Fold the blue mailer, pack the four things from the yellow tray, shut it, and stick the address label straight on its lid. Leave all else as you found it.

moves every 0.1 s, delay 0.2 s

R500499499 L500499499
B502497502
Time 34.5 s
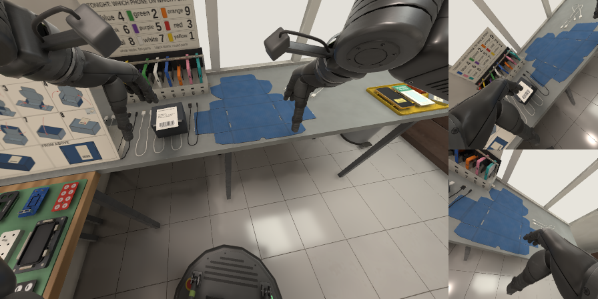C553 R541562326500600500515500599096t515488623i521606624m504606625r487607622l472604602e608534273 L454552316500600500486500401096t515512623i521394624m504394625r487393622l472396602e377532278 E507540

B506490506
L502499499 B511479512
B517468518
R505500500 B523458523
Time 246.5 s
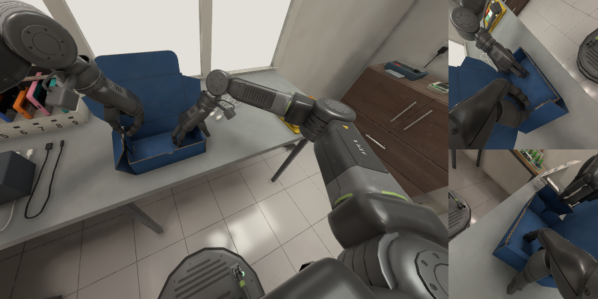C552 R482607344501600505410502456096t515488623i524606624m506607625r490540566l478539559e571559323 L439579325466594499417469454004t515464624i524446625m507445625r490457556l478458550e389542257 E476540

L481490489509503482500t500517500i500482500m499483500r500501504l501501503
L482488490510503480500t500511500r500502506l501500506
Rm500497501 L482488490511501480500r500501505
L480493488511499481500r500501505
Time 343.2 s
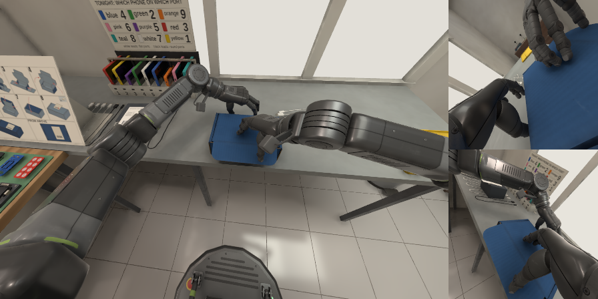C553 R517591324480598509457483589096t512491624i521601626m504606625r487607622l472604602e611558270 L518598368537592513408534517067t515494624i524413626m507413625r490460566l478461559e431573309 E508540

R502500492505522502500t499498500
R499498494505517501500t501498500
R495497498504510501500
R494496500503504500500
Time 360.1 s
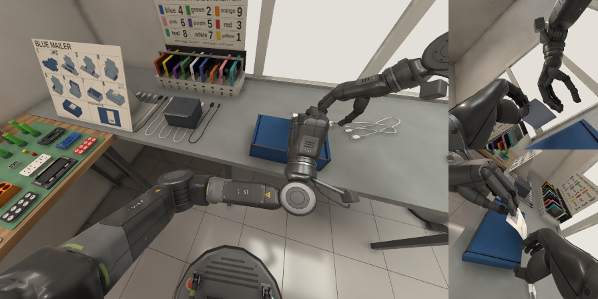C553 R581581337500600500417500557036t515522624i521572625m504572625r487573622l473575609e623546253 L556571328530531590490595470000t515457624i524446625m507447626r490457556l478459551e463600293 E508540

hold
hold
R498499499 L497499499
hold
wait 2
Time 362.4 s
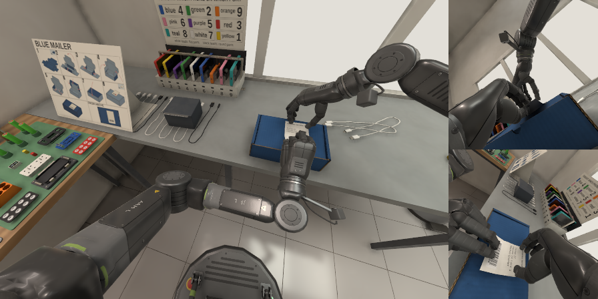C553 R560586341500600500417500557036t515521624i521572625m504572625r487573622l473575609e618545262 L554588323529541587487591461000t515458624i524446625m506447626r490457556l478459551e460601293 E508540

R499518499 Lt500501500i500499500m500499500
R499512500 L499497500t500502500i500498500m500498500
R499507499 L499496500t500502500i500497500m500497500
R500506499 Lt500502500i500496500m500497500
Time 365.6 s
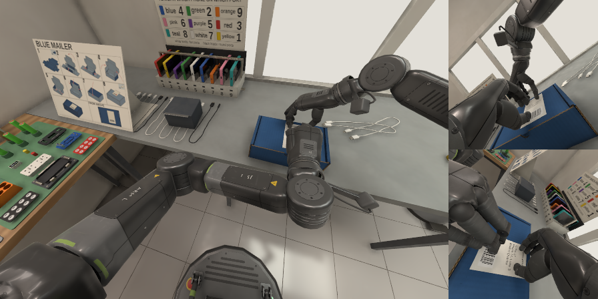C553 R560591342499600500418499557030t517525624i521570625m504570625r487573622l473575609e618548262 L553585320521574563477567429017t515469624i523437626m506438625r490459566l479461559e466589300 E508540

R500489497 L471491498t500508500i500492500m500492500e478492510
R495488484t499498500 L460487501502499500500t500513500i500487500m500487500e469493511
R489491470t500498500m500501500 L460487506503499499500t500517500i500483500m500484500e467497508
R490502471 L460487516507497498500t500518500i500482500m500482500e462496508
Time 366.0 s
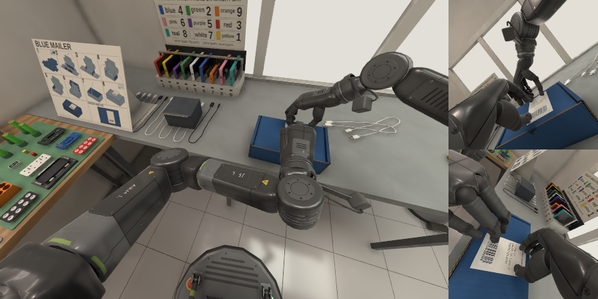C553 R560589341499600500418500557034t515523624i521572626m504571625r487573622l473575609e618547262 L547584320521574563476567429026t515473624i523433626m506432625r490459566l479461559e462587302 E508540

R495509485 L460488527511496498500m500488500e457495507
R499511497 L460489536513494497500e455493505
R499509501 L460490540514494497500e454493503
R499504500 L461489541515494496500e456493501
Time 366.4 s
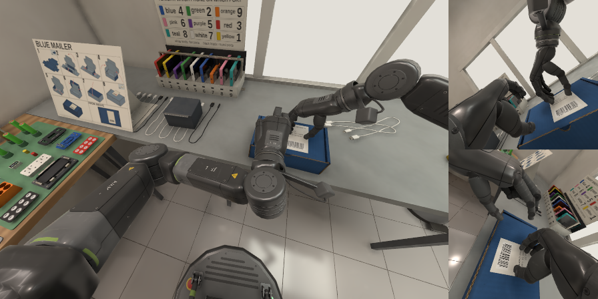C553 R557590333500600500418500557036t515522624i521572626m504572625r487573622l473575609e621547257 L532579328520567571481574436064t515492624i523413626m506414626r490459566l479461559e448585306 E508540

R500502499i500502500 L463490539515494497500e459494498
R500495499m499501501 L471492532512495497500e469495497
R499489497 L479494522508497498500e480496498
R495488483m499501501 L489497510
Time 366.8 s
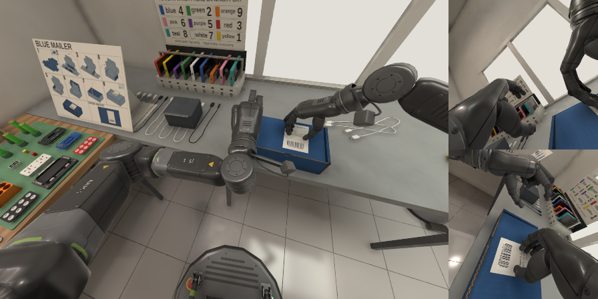C553 R557591333499600500418499557035t515522624i521571625m504572625r487573622l473575609e622548257 L519575343517552584489586449066t515494624i523412626m506413625r490459566l479461559e432583306 E508540

R491493470
R491502472m500500499
R495508486
R498511497
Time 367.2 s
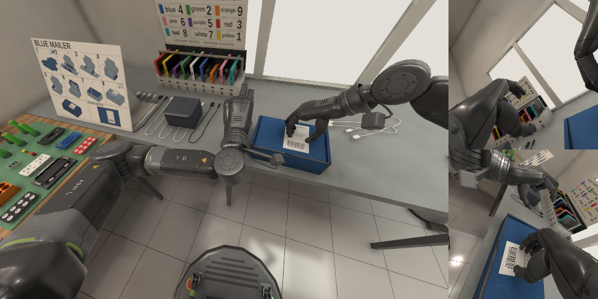C553 R555588326500600500418500557036t515522624i521573626m503573626r487573622l473575609e623546254 L515573347516547586491588453066t515494624i523412626m506413625r490459566l479461559e426582305 E508540

R499510500
L499499500
R500501499m501500501
R500488499e499493501
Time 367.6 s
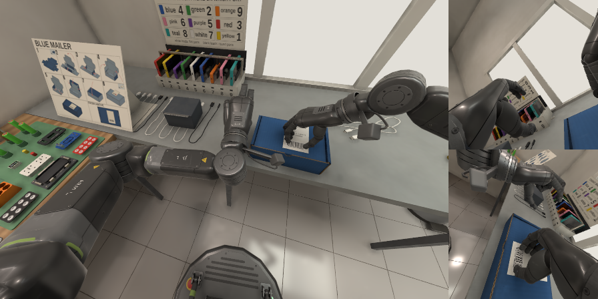C553 R554591325499600500418499557036t515521624i521572625m503572625r487573622l473575609e624548253 L515574348516547586491588453066t515494624i523412626m506413625r490459566l479461559e426582306 E508540

R502475499e500488499
R513464497
R526466493
R541470490
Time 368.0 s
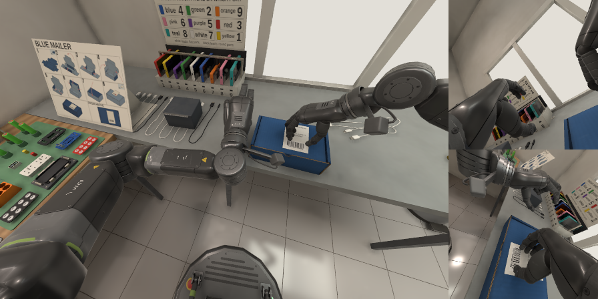C553 R555586324500600500417500557036t515521624i521573626m504572626r487573622l473575609e624546252 L515574348516548586491588453066t515494624i523412626m506413625r490459566l479461559e426582306 E508540

R548474489
R552476488
R551477489
R542480490e506495482
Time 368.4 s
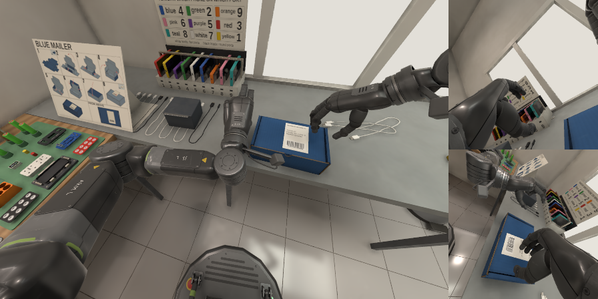C553 R570575321499600500418499557036t515521624i521573626m504572626r487573622l473575609e627544245 L515574348516547586491588453066t515494624i523412626m506413625r490459566l479461559e426582306 E508540

R531484492
R517490495
hold
hold
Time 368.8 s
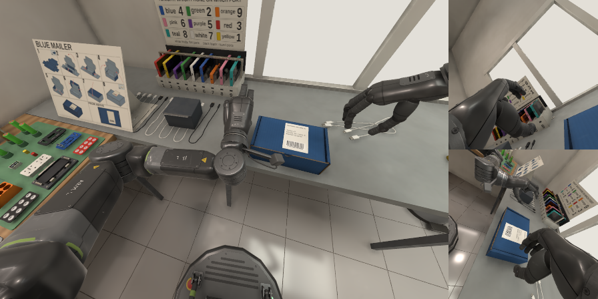C553 R585569317499600500418499557036t515521624i521573626m504572626r487573622l473575609e630543237 L515574348516547586491588453066t515494624i523412626m506413625r490459566l479461559e426582306 E508540

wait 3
L499499498
L499498498
hold
hold
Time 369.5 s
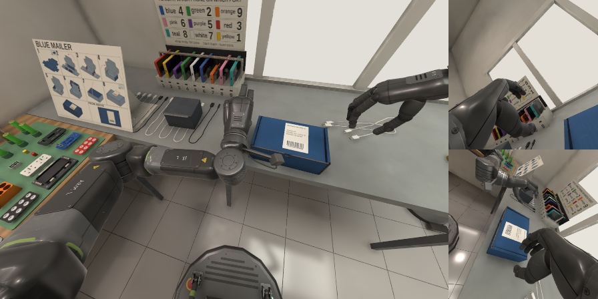C553 R586569317500600500418500557036t515521624i521573626m504572626r487573622l473575609e630543236 L515574348516548586491588453066t515494624i523412626m506413625r490459566l479461559e426582306 E508540

L499499499
hold
hold
hold
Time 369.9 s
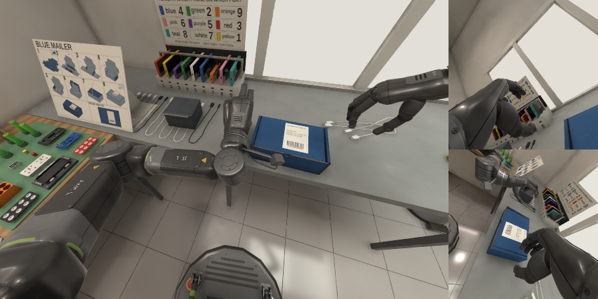C553 R586569317500600500418500557036t515521624i521573626m504572626r487573622l473575609e630543236 L515574348516548586491588453066t515494624i523412626m506413625r490459566l479461559e426582306 E508540

hold
hold
L499499499
hold
